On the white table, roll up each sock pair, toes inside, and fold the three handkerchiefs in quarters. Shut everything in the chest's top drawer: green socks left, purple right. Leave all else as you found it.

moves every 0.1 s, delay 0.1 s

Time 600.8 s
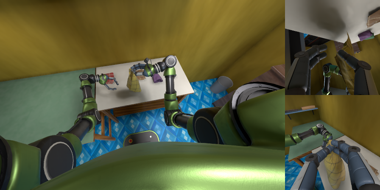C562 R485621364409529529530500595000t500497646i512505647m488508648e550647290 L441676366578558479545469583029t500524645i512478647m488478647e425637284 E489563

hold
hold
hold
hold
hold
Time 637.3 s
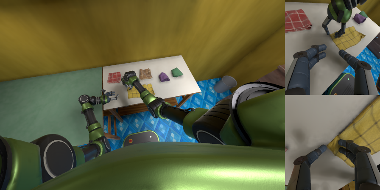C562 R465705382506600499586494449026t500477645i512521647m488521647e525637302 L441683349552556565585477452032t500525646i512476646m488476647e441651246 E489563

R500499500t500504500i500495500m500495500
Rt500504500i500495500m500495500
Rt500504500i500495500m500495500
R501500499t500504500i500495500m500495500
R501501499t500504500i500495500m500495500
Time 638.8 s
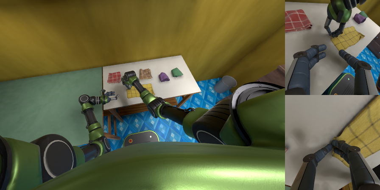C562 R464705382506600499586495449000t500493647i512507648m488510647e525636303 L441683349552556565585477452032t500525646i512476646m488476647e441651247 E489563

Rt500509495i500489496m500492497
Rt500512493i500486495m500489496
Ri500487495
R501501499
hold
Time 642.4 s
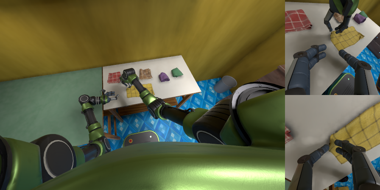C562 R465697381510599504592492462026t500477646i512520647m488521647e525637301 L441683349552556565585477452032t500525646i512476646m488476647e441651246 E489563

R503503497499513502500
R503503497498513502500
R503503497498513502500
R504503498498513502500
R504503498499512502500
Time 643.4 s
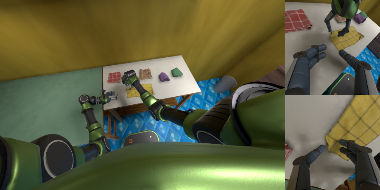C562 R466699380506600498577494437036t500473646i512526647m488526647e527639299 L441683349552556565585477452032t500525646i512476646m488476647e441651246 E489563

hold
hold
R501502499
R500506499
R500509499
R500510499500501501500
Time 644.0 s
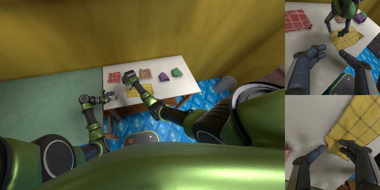C562 R466701380506600498577494437036t500473646i512526647m488526647e526639299 L441683349552556565585477452032t500525646i512476646m488476647e441651246 E489563

R501510499
R501510499
R501507500
hold
hold
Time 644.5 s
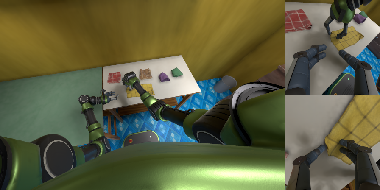C562 R466705380505600498577495436036t500473646i512526647m488526647e526639299 L441683349552556565585477452032t500525646i512476646m488476647e441651246 E489563

hold
hold
R500499500499500498500t500506500i500494500m500494500
R500499500497499496500
R499499501496499495500t500506500i500494500m500494500
R499499501496500495500t500506500i500494500m500494500
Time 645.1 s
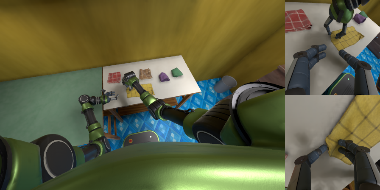C562 R466705380508600495577491437025t500478646i512520647m488520647e525637301 L441683349552556565585477452032t500525646i512476646m488476647e441651246 E489563

R498499501497500496500t500506500i500494500m500494500
R499499500t500506500i500494500m500494500
R499499500t500506500i500494500m500493500
Rt500506500i500494500m500493500
R500500500t500506500i500494500m500493500
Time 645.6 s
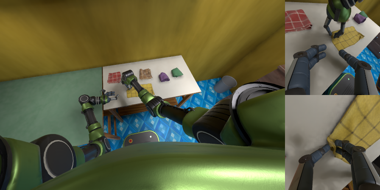C562 R465705381512599493576486437007t500487646i512512647m488511647e522635304 L441683349552556565585477452032t500525646i512476646m488476647e441651246 E489563

R500500500t500506499i500494499m500493499
R500500501t500506499i500494499m500493499
R499500501t500505500i500494500m500493500
Rt500505500m500494499
Rt500501499i500493499
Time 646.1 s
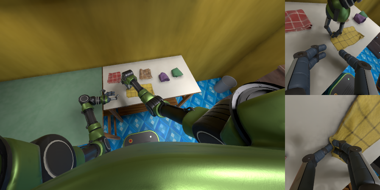C562 R465705381512599493576486437000t500492647i512507648m488506649e522634305 L441683349552556565585477452032t500525646i512476646m488476647e441651246 E489563

R500500500t500505498i500494498m500493497
Rt500510496i500491496m500490496
Rt500514494i500489495m500487495
Rt500514493m500487494
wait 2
Ri500489495
Rt500514494
R500498499501499500500
R500495499501497500500
R501491498502494500500
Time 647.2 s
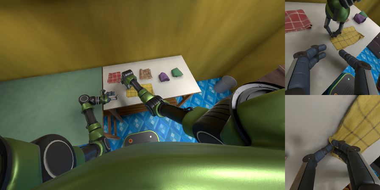C562 R465705381512599493577486438000t500492646i512506648m488505648e522634304 L441683349552556565585477452032t500525646i512476646m488476647e441651246 E489563

R501485496503490499500
R502481495504487498500
R502479493505485498500
R503478493505485498500
R504478492506485498500
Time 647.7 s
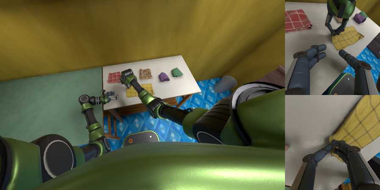C562 R465698380515599501586488451000t500492646i512506648m488505648e524637301 L441683349552556565585477452032t500525646i512476646m488476647e441651246 E489563

R504478491506486498500
R505478490506486499500
R505479488506486499500
R506480488506487499500
R507481486506487498500
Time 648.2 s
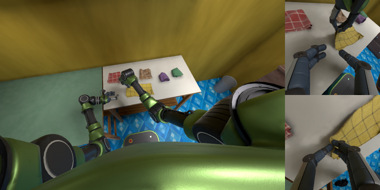C562 R467689376515598514595490469000t500492646i512506648m488505648e527641295 L441683349552556565585477452032t500525646i512476646m488476647e441651246 E489563

R507481486506487499500
R507482486506487499500
R507482486506487499500
R507482485506488499500
R507482484506488500500
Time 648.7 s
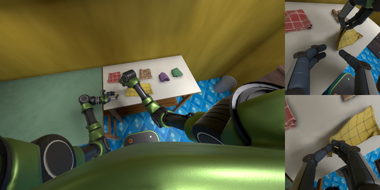C562 R469682371513596524598490484000t500492646i512506648m488505648e531644288 L441683349552556565585477452032t500525646i512476646m488476647e441651246 E489563

R507482484506488501500
R507483484506488501500
R507483484506489501500
R507484484506489501500
R507487486505491501500
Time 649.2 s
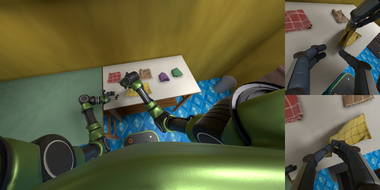C562 R472676365507594533600492499000t500492646i512506648m488505648e536647282 L441683349552556565585477452032t500525646i512476646m488476647e441651247 E489563

R505490489504493501500
R504493492503495501500
hold
hold
R501499499500500500500
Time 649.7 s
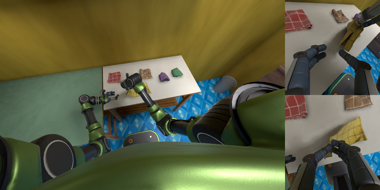C562 R473673363504592538600494506000t500492646i512506648m488505648e539649279 L441683349552556565585477452032t500525646i512476646m488476647e441651247 E489563

hold
hold
hold
hold
L503502499501501499500t500502500i500498500m500498500
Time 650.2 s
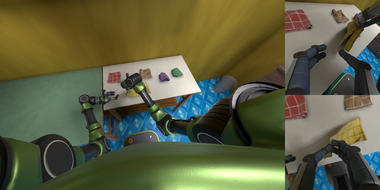C562 R473673363504593538600493506000t500492646i512506648m488505648e539649279 L441683349552556565585477452032t500525646i512476646m488476647e441651247 E489563

L505504499502503499500t500510500i500490500m500490500
L509508499504505498500t500518500i500482500m500482500
L512511500505507498500t500516500i500484500m500484500
L515514501505509497500i500489500
L517514501506510497500
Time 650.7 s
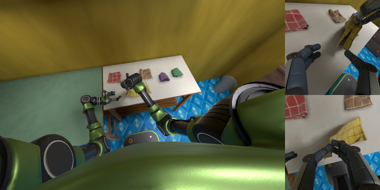C562 R473673363504593538600493506000t500492646i512506648m488505648e539649279 L444687349557552563581478445067t500543646i512459647m488459647e440651248 E489563

L518514502506510496500
L520513502506510496500
L521512503506510496500
L521510504505509497500
L521509504504507498500
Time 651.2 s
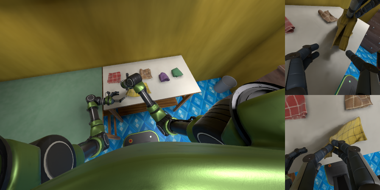C562 R473673363504593538600493506000t500492646i512506648m488505648e539649279 L452692350569543558571479433069t500544646i512457647m488458647e438650254 E489563

L522507506503505498500
L522506506502503498500
L522505507502503498500
L522504507
L523503506501502500500
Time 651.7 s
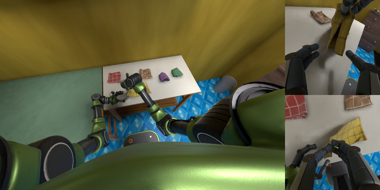C562 R473673363504593538600493506000t500492646i512506648m488505648e539649279 L461694353573539556566479428069t500544646i512457647m488458647e438649258 E489563

L523503505500502500500
L522502505
L518501504
L513501503500501500500
L508500501
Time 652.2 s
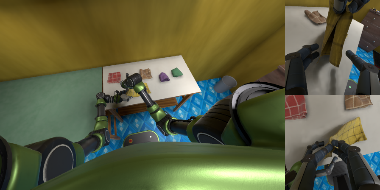C562 R473673363504593538600493506000t500492646i512506648m488505648e539649279 L469696355574540554565479427069t500544646i512457647m488458647e439649259 E489563

hold
hold
L501499499
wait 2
L500500499t500495500i500505500m500505500
L499500499
L498500499i500505500m500505500
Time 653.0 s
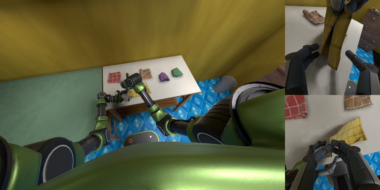C562 R473673363504593538600493506000t500492646i512506648m488505648e539649279 L469696355574540554565479427062t500540646i512461647m488461647e439649260 E489563

L498500498t500495500i500505500m500505500
L498500498t500495500i500505500m500505500
L498500498t500495500i500505500m500505500
L497500498t500495500i500505500m500505500
Lt500495500i500505500m500505500
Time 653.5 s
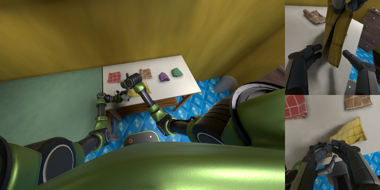C562 R473673363504593538600493506000t500492646i512506648m488505648e539649279 L468696355574539554565479427050t500534646i512467647m488467647e439649259 E489563

L497500499t500495500i500505500m500505500
L498500499t500494500i500505500m500505500
L498500499t500494500i500505500m500505500
L498500498t500494500i500505500m500505500
L498500498t500494500i500505500m500505500
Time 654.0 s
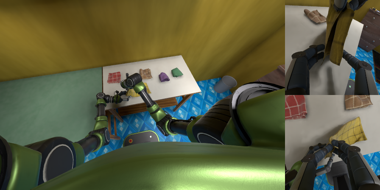C562 R473673363504593538600493506000t500492646i512506648m488505648e539649279 L467696355574539554565479427034t500525646i512474647m488475647e439649260 E489563

L497500498t500494500i500505500m500505500
Lt500494500i500505500m500505500
L497500499t500494500i500505500m500505500
L498500499t500494500i500505500m500505500
L497500498t500494500i500505500m500505500
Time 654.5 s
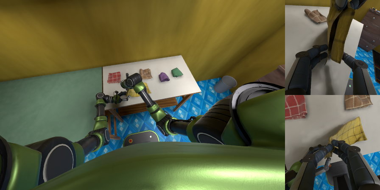C562 R473673363504593538600493506000t500492646i512506648m488505648e539649279 L466697354574539554565479427018t500516646i512481647m488482647e438649260 E489563

Lt500494500i500505500m500505500
L498500498t500494500i500505500m500505500
L498500498t500494500i500505500m500505500
L497500498t500494500i500505500m500506500
Lt500494500i500505500m500506500
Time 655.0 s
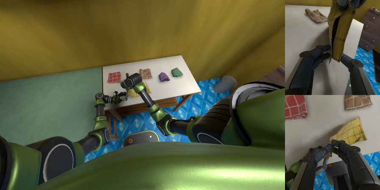C562 R473673363504593538600493506000t500492646i512506648m488505648e539649279 L465697354574539554565479427000t500507646i512489647m488490647e438649260 E489563

L498500499t500494500i500506500m500506500
L499500499t500495499i500506499m500506499
Li500507499m500508499
Lt500497499i500508499m500508499
Lt500496498m500503498
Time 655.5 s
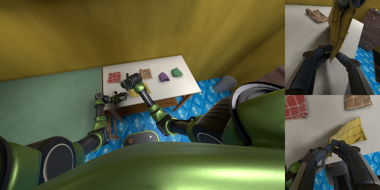C562 R473673363504593538600493506000t500492646i512506648m488505648e539649279 L464697354574540554565479427000t500507648i512493648m488493649e438649260 E489563

Lt500494497i500504498m500505497
Lt500489495i500507496m500509496
Lt500485493i500510495m500512495
Lt500484493i500512495m500514495
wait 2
Lt500484492
R500500501 L500498500499499500500
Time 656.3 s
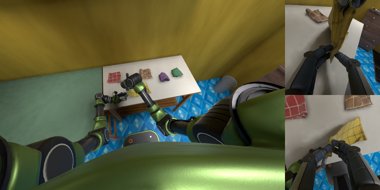C562 R473673363504593538600493506000t500492646i512506648m488505648e539649279 L464697354574539554565479427000t500506647i512493648m488493648e438649260 E489563

R500500504499500499500 L501497500498497500500
R499500510497499499500 L503494501495493500500
R498500515496498498500 L505491502493490501500
R496501520495498497500 L506488503491487500500
R496502522494498497500 L507486504489485500500
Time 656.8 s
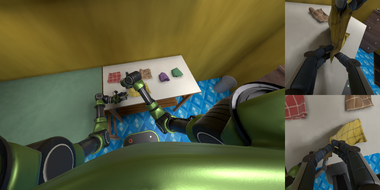C562 R472673367505594534599492508000t500492646i512506648m488505648e536647284 L465695355569544558571475435000t500506647i512493648m488493648e440650255 E489563

R496502523493498496500 L509486504488483500500
R496503522493498497500 L510486504488482500500
R496503520493498497500 L511487504488482499500
R497504519494498497500 L511487504489483499500
R498505517493498497500 L512488504490483501500
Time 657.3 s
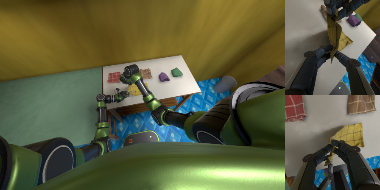C562 R470675376510597524598487512000t500492646i512506648m488505648e530642295 L469690357553555565585464461000t500506647i512493648m488493648e444651246 E489563

R500506516492498500500 L513488505491484506500
R502507515491498502500 L514489504492484509500
R505507515491498503500 L515488505493484512500
R508508515491498504500 L516489505494484512500
R510508514491498504500 L518489506494484513500
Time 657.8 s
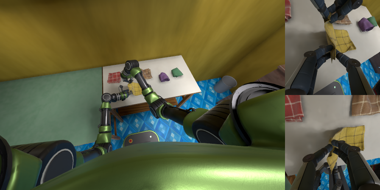C562 R471678382508599514598490516000t500492646i512506648m488505648e527637304 L473686360532567567594472483000t500506647i512493648m488493648e445652239 E489563

R512508513491499504500 L519491505494485513500
R514507512491499504500 L521492506494485513500
R517506511491498505500 L523493506494486513500
R521505511492498507500 L526494506494487514500
R525504510493498509500 L529495507494488516500
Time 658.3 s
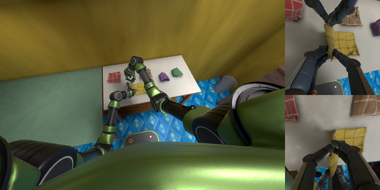C562 R477682387500600500598500519000t500492646i512506648m488505648e530633311 L482684363503577563599492506000t500506647i512492648m488494648e446652241 E489563

R528504510493499510500 L532496507494489516500
R530504509494499511500 L533498507494490516500
R531506508494499512500 L534501506494491515500
R532509507495499512500 L533505505495493515500
R531511506496500512500 L533510504496494514500
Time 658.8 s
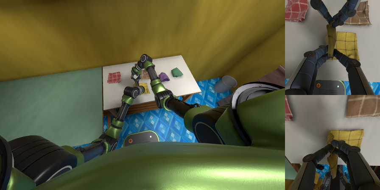C562 R487684390486599491597515520000t500492646i512506648m488505648e537632315 L493684366480580557598512518000t500505647i512492648m488494648e452650253 E489563

R530513505497500512500 L532513503496495513500
R529515505498500512500 L531515503498496511500
R527517505498500511500 L528517503499496510500
R525518505498500510500 L526519503500497508500
R521517504499500509500 L522518502500498506500
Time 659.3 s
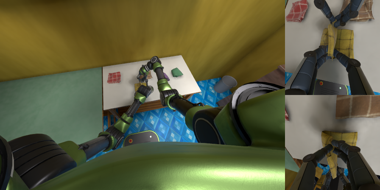C562 R499691392470594486593533519000t500492646i512506648m488505648e544631318 L505691368463576553593528524000t500505647i512492648m488494648e460647262 E489563

R516515502499500507500 L517516501500499505500
R510510501500500505500 L511511500
R505505500
hold
hold
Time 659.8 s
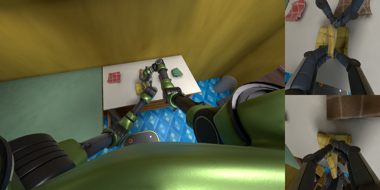C562 R503694393464592486591538518000t500492646i512506648m488505648e547629320 L509694369460575553592531525000t500505647i512492648m488494648e464646264 E489563

hold
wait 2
R501502500500500503500 L501504498498500503500
R503505501499500506500 L504506498497500506500
R505508501499500509500 L506509499496500510500
R507509502498500511500 L508510499496500512500
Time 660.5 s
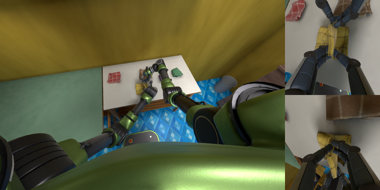C562 R504695393461591485589541518000t500492646i512506648m488505648e548628322 L510695369457574552590534525000t500505647i512492648m488494648e467644267 E489563

R508511503498500511500 L508512499495499512500
R507509503499501511500 L508512498494499512500
R505506501499501508500e507457538 L507512498494499511500
Re504460532 L505511498495500510500
L503507497496500507500
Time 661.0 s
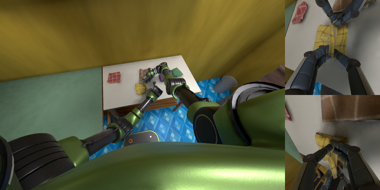C562 R506700394448583482582555516000t500493646i512506648m488505648e551615334 L513700369444569546583551523000t500505647i512492649m488494648e474639273 E489563

L501504497
R498497498501500500500
L499500497499500501500
L499500497
hold
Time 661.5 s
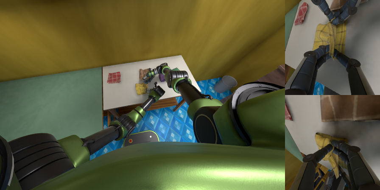C562 R506699394448583482582555516000t500493646i512506648m488505648e551611337 L513701369442568545581554523000t500505647i512492649m488494648e476638275 E489563

hold
R500499499501500498500t500511495i500492495m500490495e499515489 L500501497t500488494i500510495m500510495
R501499499502501497500t500500498i500502498m500501498 L501501497499500499500t500500497i500500497m500499497
R502499498503501495500t500488499i500513499m500514499 L502501497t500514499i500489498m500487499
R502499497503501495500t500483500i500516499m500517499 L502500498500500498500t500518499i500486498m500484499
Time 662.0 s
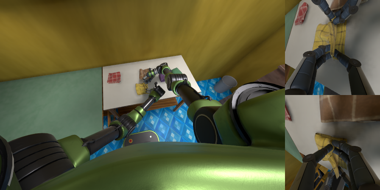C562 R507700394450585484584552517007t500487645i512512646m488511647e551619331 L514701369442569545581554522007t500512646i512487647m488488646e477638275 E489563

R503500496503501494500t500484501i500515500m500517500 L502500499t500517500i500486500m500485500
R503500497503501494500t500492500i500508500m500509500 L502500500500500498500t500509500i500492500m500492500
R504500498503501493500 L503500500500500498500t500503500i500497500
R504500499503501494500 L503499501
R503500499502500495500 L503499500501500498500
